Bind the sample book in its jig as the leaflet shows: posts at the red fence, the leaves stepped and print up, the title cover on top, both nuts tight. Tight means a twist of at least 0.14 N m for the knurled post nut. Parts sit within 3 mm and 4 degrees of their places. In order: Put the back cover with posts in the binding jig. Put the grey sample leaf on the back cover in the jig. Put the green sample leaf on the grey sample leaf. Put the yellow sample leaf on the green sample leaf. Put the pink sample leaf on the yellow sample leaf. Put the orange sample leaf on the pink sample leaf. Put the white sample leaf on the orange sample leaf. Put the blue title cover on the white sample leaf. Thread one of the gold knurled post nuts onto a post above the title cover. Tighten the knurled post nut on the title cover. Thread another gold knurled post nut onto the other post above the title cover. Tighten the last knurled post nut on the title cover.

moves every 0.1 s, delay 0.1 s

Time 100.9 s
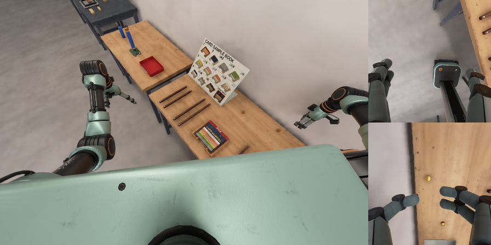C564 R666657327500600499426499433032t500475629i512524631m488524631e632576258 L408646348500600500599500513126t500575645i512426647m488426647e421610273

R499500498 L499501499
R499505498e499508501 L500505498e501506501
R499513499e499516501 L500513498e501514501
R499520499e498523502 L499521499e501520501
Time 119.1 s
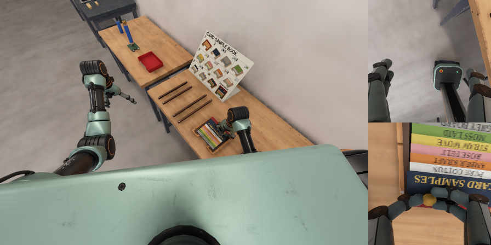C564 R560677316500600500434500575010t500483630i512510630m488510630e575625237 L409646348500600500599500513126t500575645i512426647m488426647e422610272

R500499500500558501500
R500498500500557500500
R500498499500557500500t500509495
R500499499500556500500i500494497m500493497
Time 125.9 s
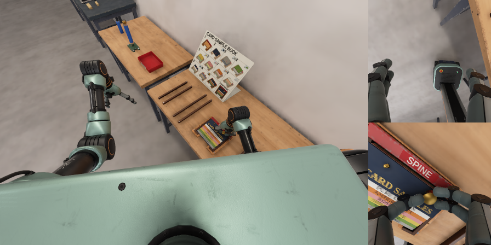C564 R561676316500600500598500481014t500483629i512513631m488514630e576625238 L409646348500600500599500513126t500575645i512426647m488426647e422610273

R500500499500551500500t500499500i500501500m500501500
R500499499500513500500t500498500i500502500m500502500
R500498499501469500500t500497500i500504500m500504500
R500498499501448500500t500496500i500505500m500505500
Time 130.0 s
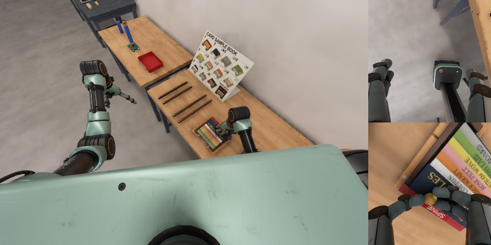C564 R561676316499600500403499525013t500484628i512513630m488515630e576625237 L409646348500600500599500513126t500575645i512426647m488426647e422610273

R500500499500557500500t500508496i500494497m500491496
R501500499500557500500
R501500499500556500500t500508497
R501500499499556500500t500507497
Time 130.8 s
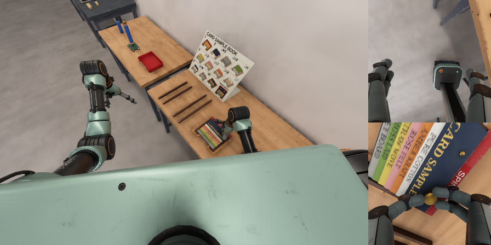C564 R561676316500600500538500592013t500484629i512512630m488515630e576625237 L409646348500600500599500513126t500575645i512426647m488426647e422610272

R500500498500556500500
R500500498500557500500
R500500498500556501500
R500500498500556501500
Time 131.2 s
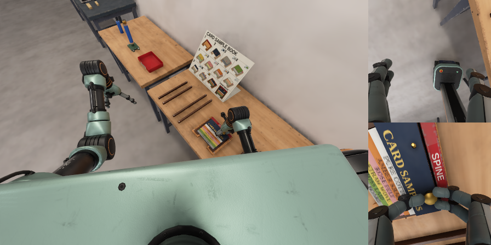C564 R561676316500600500595500532013t500484629i512513630m488515630e575625237 L409646348500600500599500513126t500575645i512426647m488426647e422610272

R501500498500556500500
R500500498500557500500t500503499i500497499m500496499
R500500498500557501500t500499500i500501500m500501500
R500499498500531501500t500498500i500502500m500502500
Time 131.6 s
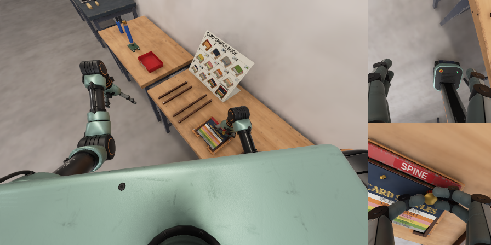C564 R561676316500600501587500450013t500484629i512513630m488515630e575625237 L409646348500600500599500513126t500575645i512426647m488426647e422610272

R500499498500484500500t500497500i500503500m500503500
R500498499500454500500t500497500i500504500m500504500
R500498499500446500500t500496500i500506500m500505500
R500498499501445500500
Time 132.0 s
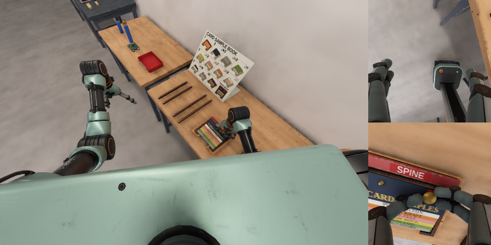C564 R561676316500600500590500456019t500480629i512516630m488518630e576625238 L409646348500600500599500513126t500575645i512426647m488426647e422610273

R500498499501444500500
R500498499500443499500
R500499499500443499500
R500499499500444500500
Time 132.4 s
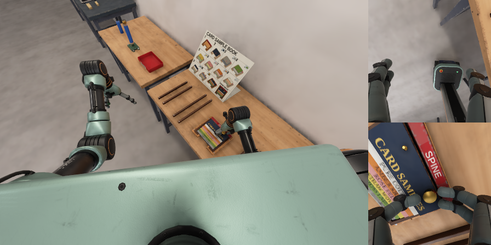C564 R561676315500600500596500528026t500477629i512520630m488521630e575625237 L409646348500600500599500513126t500575645i512426647m488426647e422610273

R501499499500444500500
R501499499500444500500
R500499499500443500500
R500499499500443500500
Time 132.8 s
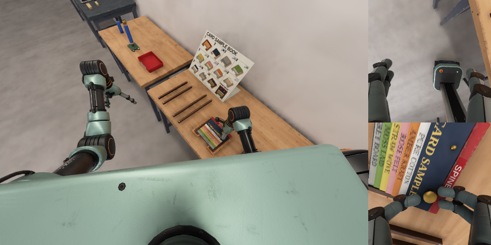C564 R561676315500600500533500594027t500477629i512521630m488521630e576625237 L409646348500600500599500513126t500575645i512426647m488426647e422610273

R500499499500443500500
R500500499500444500500
R500500499500445500500 L500499499
R501499500500444500500
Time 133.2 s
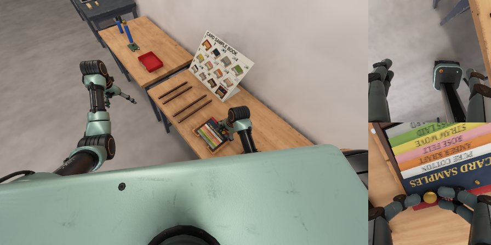C564 R561676315500600500450500587027t500477629i512521630m488521630e576625237 L409646348500600500599500513126t500575645i512426647m488426647e422610273

R501499500500444500500
R500499499500444500500
R500499499500443500500
R500500499501444500500
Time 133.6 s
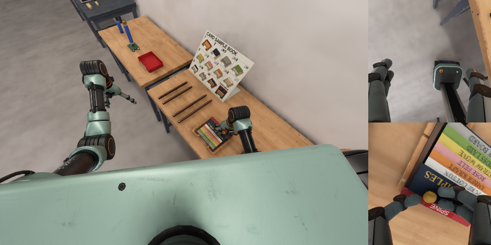C564 R561676316500600500405500530027t500477629i512521630m488521630e576625238 L409646348500600500599500513126t500575645i512426647m488426647e422610273

R500500499501445500500t500507500i500496500m500495500
R500500499500444500500
R500500500500444500500i500496500
R500501500500443500500t500498500i500496500m500495500
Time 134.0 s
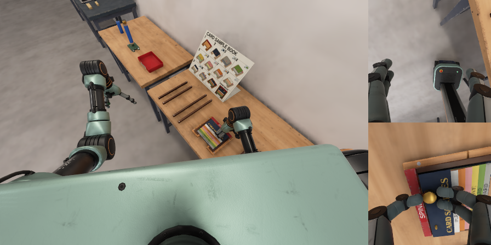C564 R561676316500600500420500440019t500482629i512518630m488518630e576625238 L409646348500600500599500513126t500575645i512426647m488426647e422610273

R499501499500452499500i500496501
R499500499501474499500t500500499i500500501m500499500
R500499499501492500500t500506497i500498498m500498498
Rt500510495i500494496m500495497
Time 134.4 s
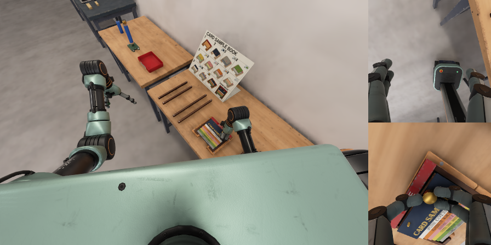C564 R561676316500600500473500404017t500481629i512515631m488514630e575625237 L409646348500600500599500513126t500575645i512426647m488426647e422610273

Rt500507497i500495497m500496498
R500499499500509500500t500507498i500494498m500494498
R500499499500531500500
R500499498500549500500t500507497i500493497
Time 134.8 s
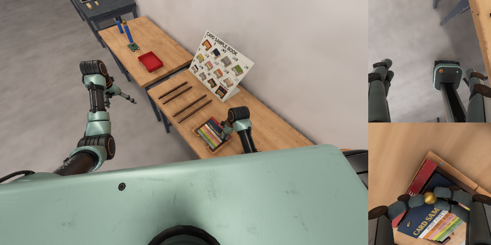C564 R561676316500600501473501404014t500484628i512515630m488514630e575625237 L409646348500600500599500513126t500575645i512426647m488426647e422610273

R500500498500556501500m500493497
R500500498500556501500t500508496
R500500498500556500500t500509496i500492496m500492496
R500500498499557500500
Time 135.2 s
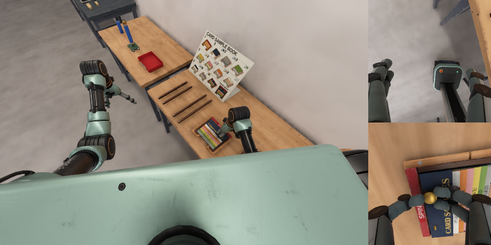C564 R561676316499600501411500454013t500484629i512514630m488514630e576625237 L409646348500600500599500513126t500575645i512426647m488426647e422610273

R500500498500556500500
R500500498500557500500t500508496i500493496
R500500499500555501500m500493496
R499500499500556501500
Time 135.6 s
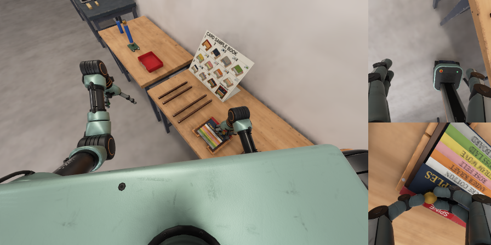C564 R561676316500600500407500537013t500484629i512514630m488514630e576625237 L409646348500600500599500513126t500575645i512426647m488426647e422610272

R499500499500556500500
R499500499500556500500i500493497
R499499499500556500500
R499499499500557500500
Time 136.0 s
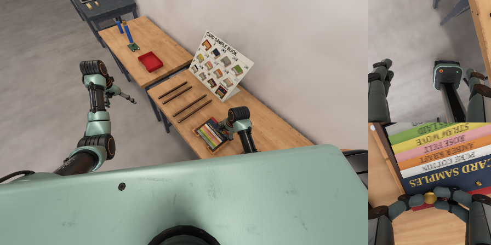C564 R561676316500600500467500594013t500484629i512514630m488514630e576625237 L409646348500600500599500513126t500575645i512426647m488426647e422610273

R499500499500556500500
R499500499500555501500
R500500500500557501500
R500500500500556500500
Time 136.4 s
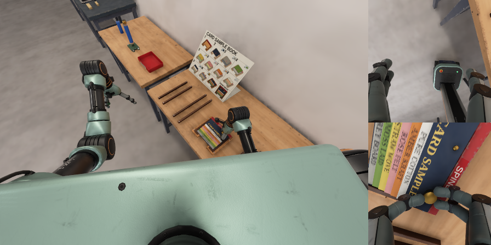C564 R561676315500600500540500592013t500484629i512514631m488514630e576625237 L409646348500600500599500513126t500575645i512426647m488426647e422610273

R500499500500557500500
R500500500500557500500
R500500500500556500500
R500499499500556500500
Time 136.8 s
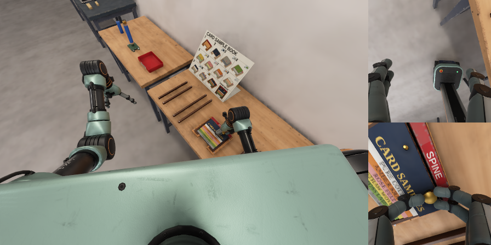C564 R561676316500600500598500519013t500484629i512514631m488514630e576625237 L409646348500600500599500513126t500575645i512426647m488426647e422610273

R500500499500558500500t500505498i500496498m500495498
R501500499500556501500t500501499i500499499m500499499
R501499499500544501500t500499500i500501500m500501500
R500499499500504500500t500498500i500503500m500503500
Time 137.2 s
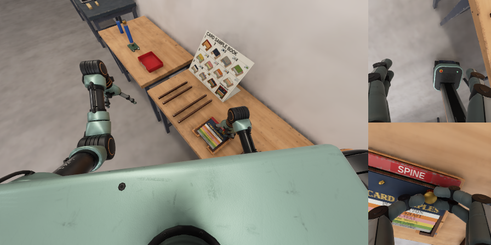C564 R561676316500600501579501439014t500483629i512514631m488514630e576625237 L409646348500600500599500513126t500575645i512426647m488426647e422610273

R500499499500464500500t500497500i500504500m500504500
R500498499500446500500t500495501i500506500m500506500
R501498499500444499500t500496500
R500498499501444500500
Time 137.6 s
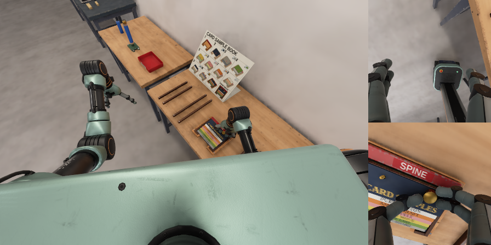C564 R561676316500600500594501467022t500480629i512519631m488518630e576625238 L409646348500600500599500513126t500575645i512426647m488426647e422610273

R500498499500444500500
R500498499500443500500
R500499499500444500500
R501499499501443500500
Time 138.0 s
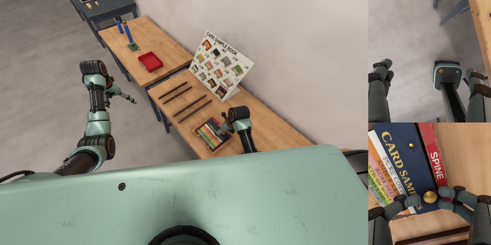C564 R561676316500600500592500539027t500477629i512521631m488521630e576625238 L409646348500600500599500513126t500575645i512426647m488426647e422610273

R500499499500445500500
R500499499500444500500
R500500499500443500500
R501500499500444500500
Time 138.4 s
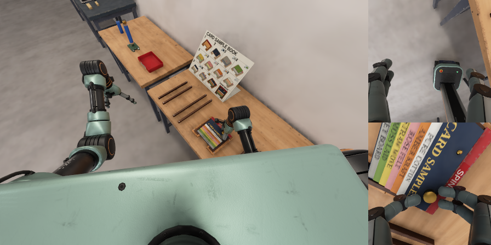C564 R561676316500600500520500598027t500477629i512522631m488521630e576625238 L409646348500600500599500513126t500575645i512426647m488426647e422610273

R501499499500443500500
R500499499501444500500
R500499499501444500500
R500499499500444500500
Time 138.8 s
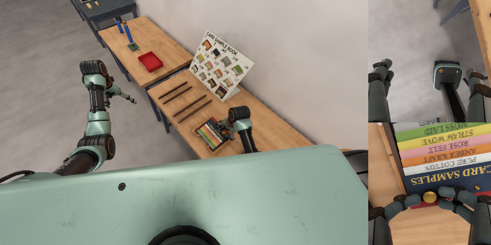C564 R561676316500600500449500586027t500477629i512522631m488521630e576625237 L409646348500600500599500513126t500575645i512426647m488426647e422610273

R501499499500443499500
R501499500500444499500
R500500499500444500500
R500500499500443500500t500506500i500495499m500495500
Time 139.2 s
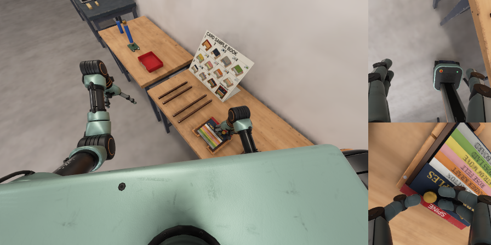C564 R561676316500600500402500518027t500477629i512522631m488521630e576625238 L409646348500600500599500513126t500575645i512426647m488426647e422610273

R500501499500443500500
R500500500500444500500i500495500m500495500
R499500499501444500500t500500501i500495500m500495500
R499500499501446500500t500497500i500495500m500496500
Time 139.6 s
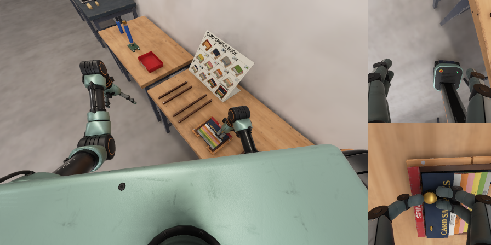C564 R561676316500600500422500437018t500482629i512518630m488517630e576625238 L409646348500600500599500513126t500575645i512426647m488426647e422610273

R500500499500464500500t500500499i500499499m500499499
Rt500506496i500497498m500497498
R500499499500498500500t500511494i500494496m500494496
hold
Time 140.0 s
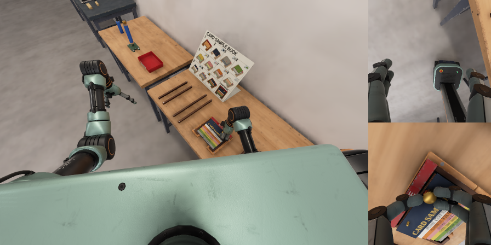C564 R561676316500600500474500403015t500482628i512514630m488514630e576625238 L409646348500600500599500513126t500575645i512426647m488426647e422610273

Rt500509496i500491496m500491496
R500499499500503500500
R500499499500522500500
R500500499500543500500t500509497
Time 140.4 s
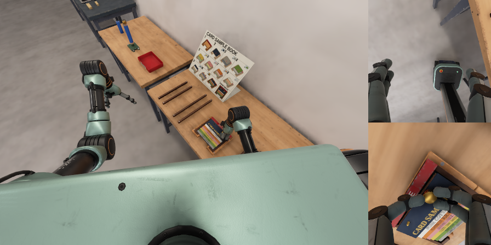C564 R561676316500600500473500404013t500484628i512514630m488513630e576625238 L409646348500600500599500513126t500575645i512426647m488426647e422610273

R501500499500554500500t500508497i500492496m500492496
R500500498500557500500m500493496
R500500498500557500500t500507497
R500500498500556501500i500493496
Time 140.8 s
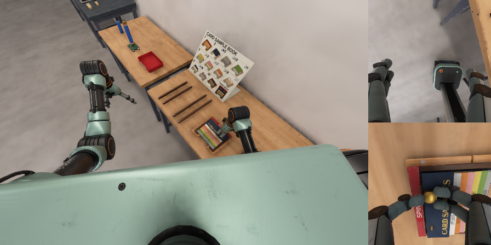C564 R561676316500600500415500448012t500484628i512514630m488513630e576625238 L409646348500600500599500513126t500575645i512426647m488426647e422610273

R500500498500557501500
R500500498500557500500t500506498m500493497
R500500498500557500500
R499500498500555500500
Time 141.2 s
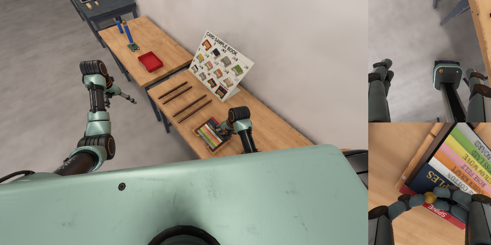C564 R561676316500600501405500530012t500484628i512514630m488513630e576625237 L409646348500600500599500513126t500575645i512426647m488426647e422610273

R499500499500556501500
R499500499500556501500
R500500499500556500500
R499500499500556500500
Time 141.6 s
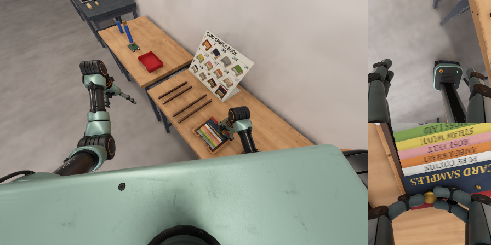C564 R561676316500600501459499591012t500484628i512514630m488513630e576625237 L409646348500600500599500513126t500575645i512426647m488426647e422610273

R499500499500556501500
R500500499500556501500
R500500499500556500500
R499500499500557500500
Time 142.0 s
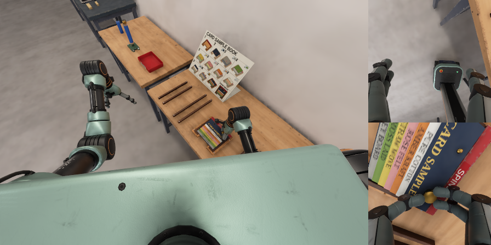C564 R561676316499600500541500591012t500484628i512514630m488513630e576625237 L409646348500600500599500513126t500575645i512426647m488426647e422610273

R500500499500557500500
R500500499500557500500
R500500500500556500500
R500500500500557500500
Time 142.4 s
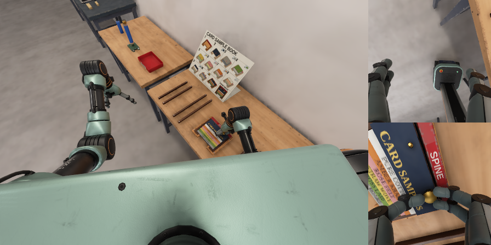C564 R561676316500600500592500538012t500484628i512514630m488513630e575625237 L409646348500600500599500513126t500575645i512426647m488426647e422610273

R500500500500557500500t500504499i500495497m500495497
R500500500501556500500t500502500i500498499m500498499
R500500499501555500500t500499500i500501500m500501500
R500500499500522500500t500498500i500502500m500501500
